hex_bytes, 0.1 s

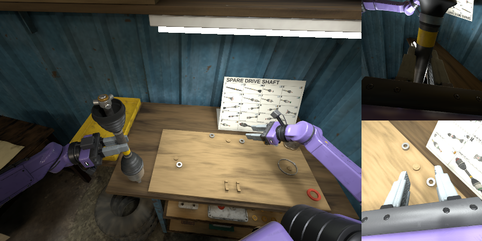R 332 569 491, -53 62 58, 64 -15 76, 46. L -184 424 319, 97 -1 25, -25 -1 97, 25. Base. Head -23 45. Camera 714, 0 71 71, 100 0 0

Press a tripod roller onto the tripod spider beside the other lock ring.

74C8338467B57EF8C5831800800800800800800D86800800800800800
